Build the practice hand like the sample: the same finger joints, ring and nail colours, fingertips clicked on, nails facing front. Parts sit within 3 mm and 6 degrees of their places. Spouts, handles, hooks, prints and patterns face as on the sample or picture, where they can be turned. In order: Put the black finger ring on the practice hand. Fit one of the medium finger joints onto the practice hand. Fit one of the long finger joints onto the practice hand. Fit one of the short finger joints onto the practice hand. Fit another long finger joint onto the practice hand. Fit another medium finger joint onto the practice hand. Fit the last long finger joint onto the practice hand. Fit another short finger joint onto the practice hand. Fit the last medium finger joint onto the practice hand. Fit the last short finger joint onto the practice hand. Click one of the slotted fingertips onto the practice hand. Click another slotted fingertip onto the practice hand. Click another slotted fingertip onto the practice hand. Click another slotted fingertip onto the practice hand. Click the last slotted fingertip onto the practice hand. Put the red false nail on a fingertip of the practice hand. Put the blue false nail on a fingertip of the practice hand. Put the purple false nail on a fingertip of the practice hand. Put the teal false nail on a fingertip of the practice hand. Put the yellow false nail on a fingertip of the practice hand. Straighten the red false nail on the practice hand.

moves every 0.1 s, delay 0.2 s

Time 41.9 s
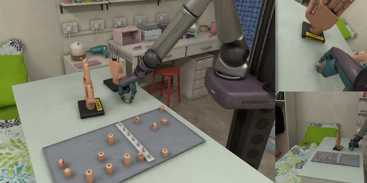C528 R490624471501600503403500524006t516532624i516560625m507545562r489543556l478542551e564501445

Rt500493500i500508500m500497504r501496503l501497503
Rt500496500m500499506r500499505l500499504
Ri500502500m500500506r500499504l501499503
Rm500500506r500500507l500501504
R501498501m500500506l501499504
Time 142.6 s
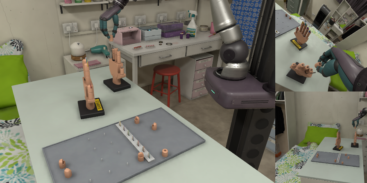C528 R469562521501600500415500447009t515533624i521560626m504553625r487552622l472554609e571496510

R501510502
R501504500
hold
hold
hold
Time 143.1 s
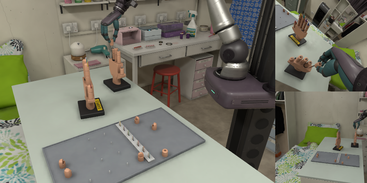C528 R469568525500600500415500447009t515533624i521560626m504553625r487552622l472554609e570497511

hold
hold
R501499499
hold
R501500498
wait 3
Rt502510497i499491496m500498499
hold
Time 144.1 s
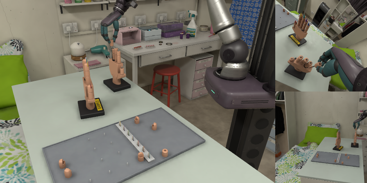C528 R469568524500600500415500447009t515533624i521560626m504553625r487552622l472554609e570497511

hold
R502503500498500501500
R502507500497500501500
R502513500497500501500
R501517499
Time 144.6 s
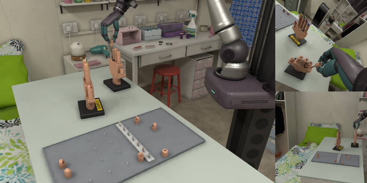C528 R469569524500600499415499447009t516533624i520560625m504553625r487552622l472554609e570497511

R501523499499500500500
R502527500
R502529500
R502529500
R502524500
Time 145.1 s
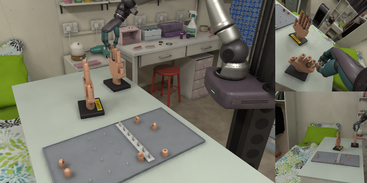C528 R469577524500600496415498447009t516533624i520560625m504553625r487552622l472554609e569498514

R501518500
hold
R501505499
hold
hold
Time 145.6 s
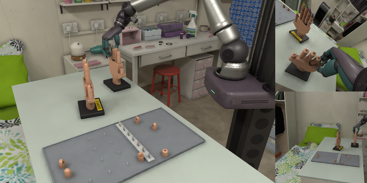C528 R469586524500600496415498447008t516533624i520560625m504553625r487552622l472554609e567501517

hold
Rt501505499i500495499m500499500
R501499500t500501500i500500501m500499500
Rt500498500i500502500m500502500r500502500l500502500
Rt500496500i500504500m500504500r500505500l500505500
Rt500493500i500507499m500515500r501509499l500510500
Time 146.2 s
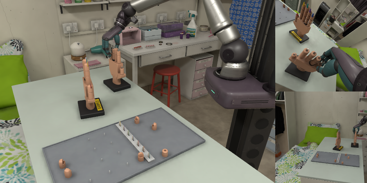C528 R469586524500600496415498447011t516532624i521562626m504553625r487552622l472554609e567501517

Ri500507500m500515500r500513500l500513500
Rt500498500i500502500m500510500r500510500
Rm500502500r500508500l500506500
Rr500503500
R501498500
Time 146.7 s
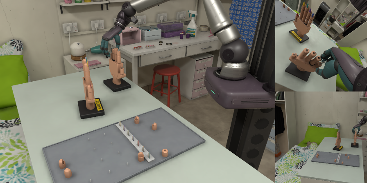C528 R469586524500600496415498447027t516526624i521568625m504568625r487565622l472568609e567501517

R501492500
R501482500
R503469496
R505457489
R510451475500499500500
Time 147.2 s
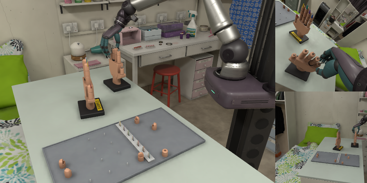C528 R469581524500600496415498447025t516527624i521567625m504567625r488567622l472569609e568500515

R516453459
R522462445500498500500
R527474434500497500500
R529485429
R530493427501497500500
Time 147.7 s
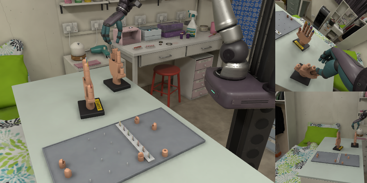C528 R474566511499600497416498446025t516527624i521567625m504567625r488567622l472569609e575493507

R530499426501497500500
R530504426501497500500
R530508427500497500500
R530511427500497499500
R530513428
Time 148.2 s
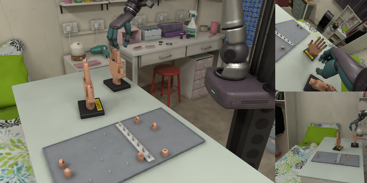C528 R486564478499600498418498442025t516527624i521567625m504567625r488567622l472569609e590485490

R529515428500497500500
R529517429500497500500
R529519429500497500500
R529521430500497500500
R529523430
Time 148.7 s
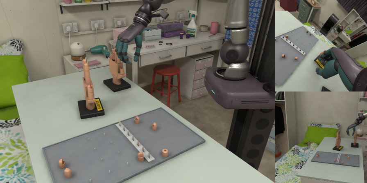C528 R498571449500600498421499439025t516527624i521567625m504567625r488567622l472569609e597483483

R529525431500497500500
R528527431
R528529432500497500500
R528531432
R527533434500497500500
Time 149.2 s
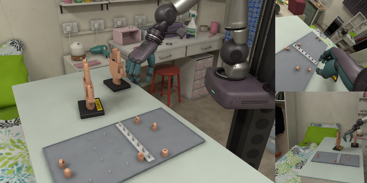C528 R509581420501600499423500437025t516527624i521567625m504567625r488567622l472569609e592484480

R526535436
R525539439500498501500
R525543441500498501500
R523546448
R519546460500498500500
